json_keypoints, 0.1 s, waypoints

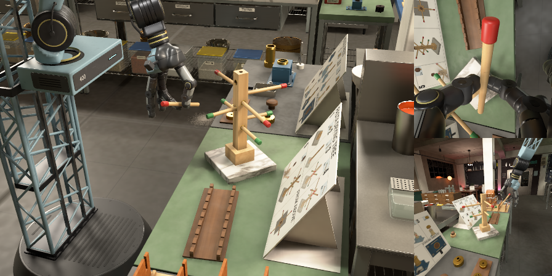R 552 -128 274, 37 -14 -92, -92 9 -39, 4, tips 0 -14 175, 30 94 177, 0 13 177, -30 95 176. Camera 1030 -1271 872, -29 81 -50, 95 32 -2
{"arm": {"points": [507.3, -110.9, 383.8, 563.1, -128.8, 278.4, 540.8, -126.7, 269.1], "thumb": [0.0, -14.2, 174.7], "index": [30.3, 94.3, 176.7], "middle": [0.0, 13.4, 177.4], "ring": [-30.3, 94.6, 176.1]}}

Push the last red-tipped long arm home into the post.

{"arm": {"points": [540.4, -100.6, 416.5, 593.7, -104.1, 308.5, 578.6, -92.5, 302.5], "thumb": [0.0, 6.4, 164.7], "index": [30.3, 94.2, 176.8], "middle": [0.0, -19.9, 159.0], "ring": [-30.3, 95.0, 176.4]}}
